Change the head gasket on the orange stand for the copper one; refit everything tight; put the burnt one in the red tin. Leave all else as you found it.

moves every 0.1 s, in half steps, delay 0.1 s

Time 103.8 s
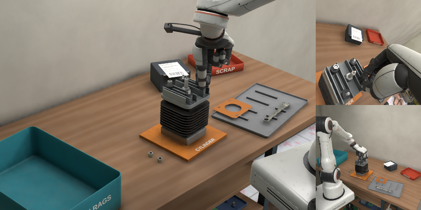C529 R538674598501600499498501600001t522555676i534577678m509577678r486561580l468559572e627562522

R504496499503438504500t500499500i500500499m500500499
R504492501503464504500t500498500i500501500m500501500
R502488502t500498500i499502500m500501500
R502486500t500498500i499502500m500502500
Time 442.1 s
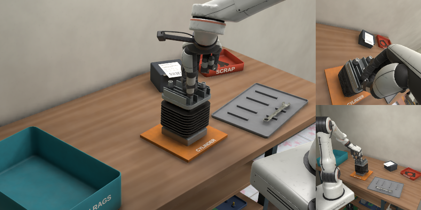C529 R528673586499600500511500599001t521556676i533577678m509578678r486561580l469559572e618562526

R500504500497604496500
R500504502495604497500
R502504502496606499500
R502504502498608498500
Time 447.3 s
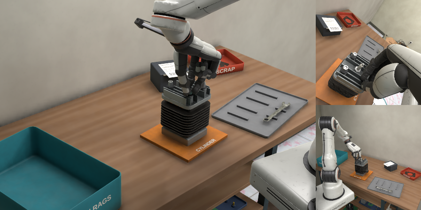C529 R527673586499600502573500568000t521556676i533577678m508578678r486559581l469559573e597565532

R504504501496606501500r499502498
R504502499496606501500
R504502499496604501500
R504504499496604501500
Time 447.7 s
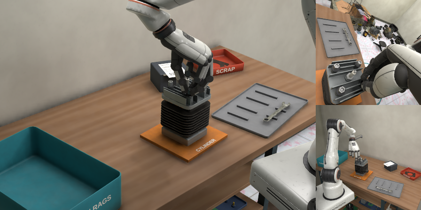C529 R527673587500600502599500484000t522556677i533577678m508578678r485561579l469559572e581574545

R504502499496596501500t500507498i499497499m500497498
R504502499494576503500t500501500i500499500m500499500
R504500497496550503500t500499500i500501500m500501500
R504496497t500499500i500502500m500502500
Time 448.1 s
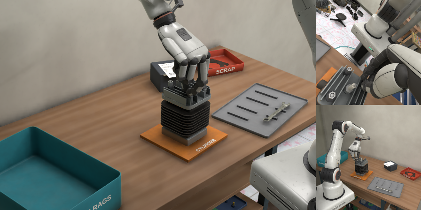C529 R528673587501600501573500431001t521555677i534577678m508578678r485561579l469559572e581576551

R502492498t500499500i500503500m500503500
R502486498t500498500i500503500m500503500
R502484498498486502500t500496499i500505500m500504500r500498503l501498503
R502488498500452502500t500496499i500505500r500499505l500498505
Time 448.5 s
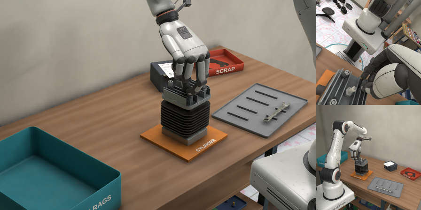C529 R528671587501600500567500426007t521552677i534580678m508582678r485561579l469559572e582575552

R502494498500422500500i500503500r501496507l500497508
R501496496502404500500t500499500r501498508l500498507
R501498496502396500500r500500505l501500504
R501496496502390500500r500501505l501500502
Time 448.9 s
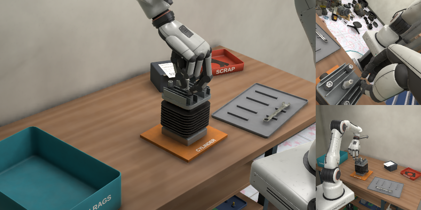C529 R527671586499600500597501477014t521549676i534584678m508584678r486557588l469556581e582572543

R504494497502390498500r500500503l501500502
R504494497502392498500r500500503
R503494495504390499500r500499502l501500502
R504494497502392502500l501500502
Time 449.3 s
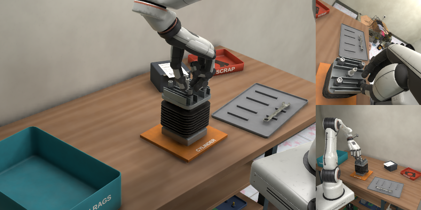C529 R527670586500600499589500547014t521549676i534584678m508584678r486558592l469556583e591567535

R504494497502390502500
R504496499502390502500
R506498497502392502500
R506498497502396502500
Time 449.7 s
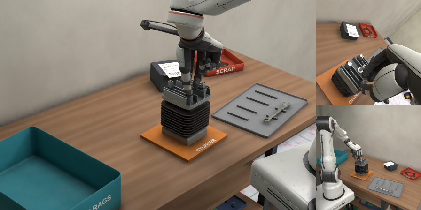C529 R528670586501600499527500596014t521549676i534584678m508584678r486557593l470556585e614562527

R506496499503404504500
R504496501501422504500
R504496501501442504500
R502498502500450502500
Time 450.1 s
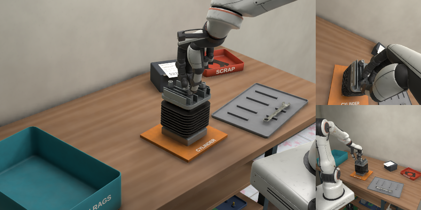C529 R528670585501600500459501591014t521549676i534584678m508584678r486557593l470556585e632563520

R503506504500462502500t500504500i500496500m500496500
R503520504501476504500
R502524502501488504500t500504500i500496500m500496500
Rt500504500i500495500m500496500
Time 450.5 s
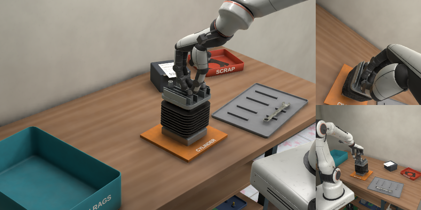C529 R529673585501600500433500574007t521552676i534581678m508581678r486557593l470556585e634563517

Rt500504500m501501500
Rt500501500i500495500
Ri500499500m500499500
R502500500500510500500t500505498i499498499m500495499r500500499l500500499
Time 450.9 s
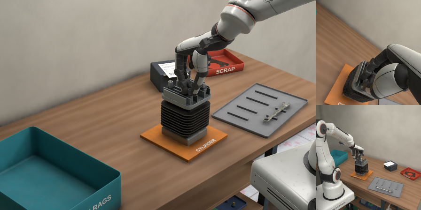C529 R529673586500600500433500574004t521554677i534577678m509581678r486557593l470556585e634563517

R502502500498528498500t501508497i499498498m499494498r500500496l500500496
R500502498498542498500t501508497i499497498l501500496
R500500498500554500500t501508498i499496499m500494498r500500496l501501496
R500500500500564500500t502509497i499496499r500500496l501501496
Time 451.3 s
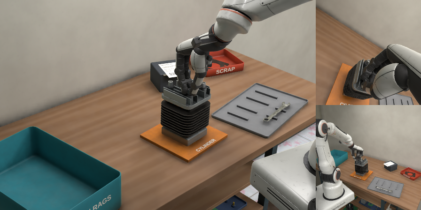C529 R528674585500600500446501584001t521555676i534577677m509580678r486557590l470556581e633563519

R500504502498572500500m499493496r500500496
R498504502496584501500r499501496l500501497
R498502500496596499500m499493496r499501496l500501497
R500504500496602499500r500501496l500501497
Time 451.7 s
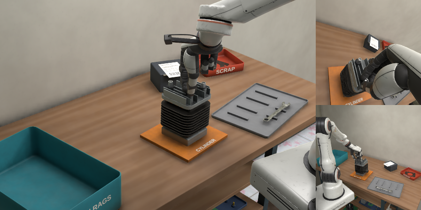C529 R528673586499600501497499600001t522555676i534576678m509579678r486557586l470557577e622562525

R500504500498604498500m500494497r500501496l500501497
R500504500497604496500
R500504502495608497500t500509498r499502498l500501498
R502504502496608499500
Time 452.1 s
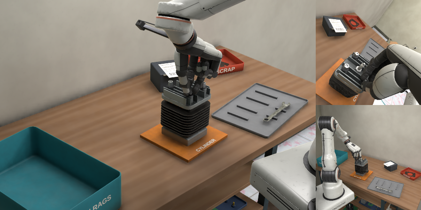C529 R527673586499600502575500566001t522556676i534577678m509578678r486558581l469559574e594566534

R502504502496604501500
R502504502496604501500r500502499
R504504501496606499500
R504504499496606501500
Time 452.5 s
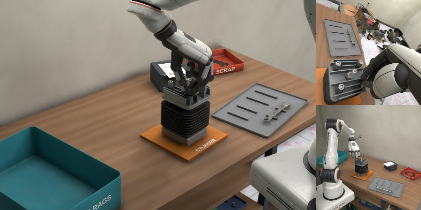C529 R527673587499600502600501502001t522555676i534576678m509578678r486560580l469559573e583572541

R504504499496602503500t500508497i499497499m500496498
R504502499496584503500t500503499i500499500m500499500
R504502499496560503500t500499500i500501500m500501500r500499500
R504498499496534503500i500502500m500502500
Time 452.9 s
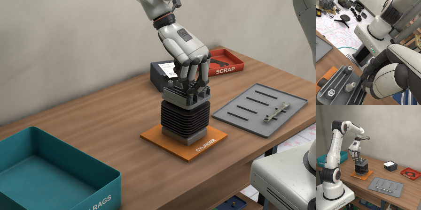C529 R528673587501600502572500431001t522555676i534577678m509578678r486561579l469559572e581575552

R502494498496508503500t500499500i500502500m500502500
R502488498t500498500i500503500m500503500
R502482498500494502500t500497500i500504500m500504500
R502484498500468502500t501497500m500503500
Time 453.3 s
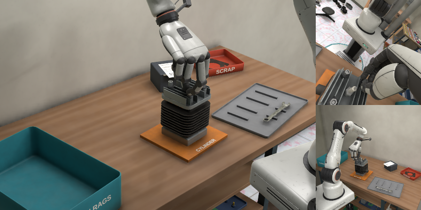C529 R528672587501600500566500425006t522552677i534580678m509581678r486560580l469559573e582575552

R502492498500434500500t500498500i500503500r500499502l500499502
R501498496500410500500r500499506l501498505
R501498496502394500500r500499505l501496506
R501496496502392498500r500499509l501498507
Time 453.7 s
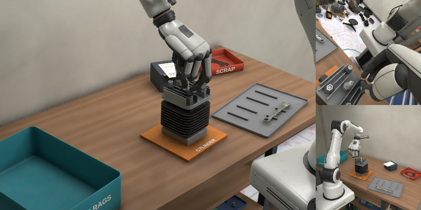C529 R527671586499600500592501460012t522550677i534583678m509584678r486559582l469558575e581574547

R501494496502392498500
R504494497502392500500r500499506l500501504
R504494497504392499500l500500502
R504494497504392499500r500500503l500500502
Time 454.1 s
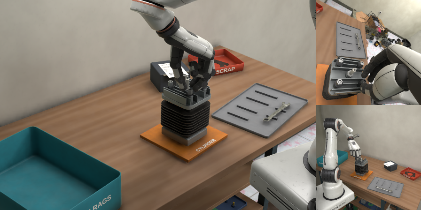C529 R528670586500600499588501548012t522550677i534583678m509584678r486557592l469556582e594566534

R503496495502390500500
R506496497502390502500l501499502
R506496497502392502500
R506496499500394502500
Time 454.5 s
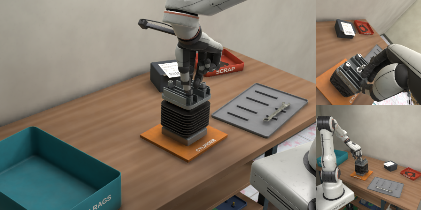C529 R528670586501600500535500594012t522550677i534583678m509584678r486557594l469556584e611562528

R504496499500400502500
R504496499503416504500
R504496501503434504500
R504498501501448504500
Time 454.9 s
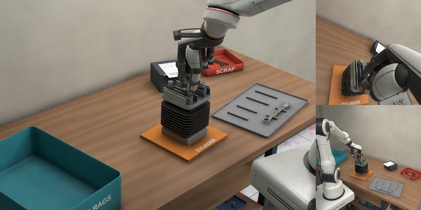C529 R528670585502600500463501593012t522550677i534583678m509584678r486557594l470555585e631563521

R502502502501456504500t500504500i500497500m500497500
R503516504500470502500t500505500i500496500m500496500
R503526504500484502500i500496500m500496500
R502518502500494502500t500505500i499496500m500495500
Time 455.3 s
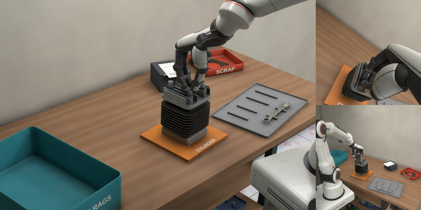C529 R529671586501600500435500576007t522552677i534581678m509581678r486557594l470555585e635563517

R502506500500498502500t499500500i499496500m500501500
Ri500495500m500501500
Ri500494500
R502500500500506500500t501506498i499499499m500496499r500500499l500500499
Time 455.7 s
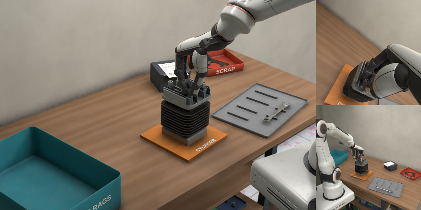C529 R529674586500600500432500574004t521553677i534578678m509580678r486557594l470555585e634563517

R502500500498520500500t501510497i499499498m500494498r500500496l501501497
R502500500498536500500t501511497i499499498l501501496
R500500498500548500500i499496498m499494498r500500496l501501496
R498500498500560500500t501510497i499495498r499500496l501501496
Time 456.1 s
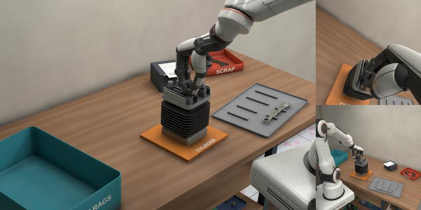C529 R529674585500600499444500583001t522556676i534578678m509580678r486557591l470556582e633563518

R500502500498568500500t502511497r499500496
R500504502496580501500i499496499m499493496r500501496l500501497
R498502502496592499500r500501496l500500497
R498504502496600499500r500501496l500501497
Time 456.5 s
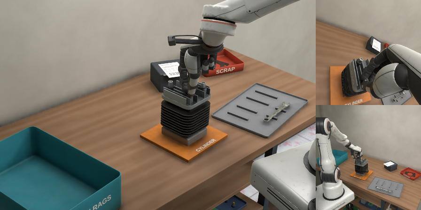C529 R528673585499600501490499599000t521556676i534577677m509579678r486557586l470557578e625562524

R500504502496604499500
R500504502496606499500r500501496l500501497
R500504502495606497500
R502504502495604497500
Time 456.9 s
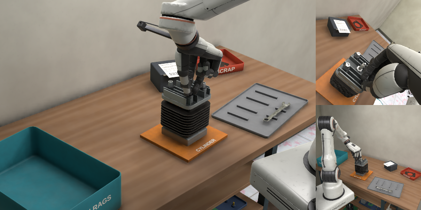C529 R527673586498600501563500578000t521556677i534576678m509579678r486558582l469558575e601564531

R502506502496606499500t500511496m500495498r499502499l500501499
R504504501496606499500
R504504501496606499500
R504504501496604501500
